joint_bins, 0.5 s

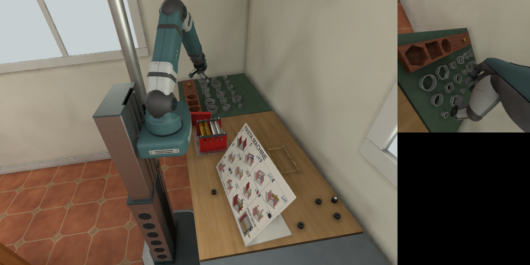R joints -72 35 106 -1 -44, 255 564 268, 45 3 -89, -28 95 -10, 18, tips 17 23 106, 17 70 108, 6 44 74. Torso joints 849. Base. Camera 214 -691 865, -3 78 -62, 100 -2 -8

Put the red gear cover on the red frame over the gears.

129 128 127 128 128 50 128 128 128 128 128 128 128 128 128 128 18 140 83
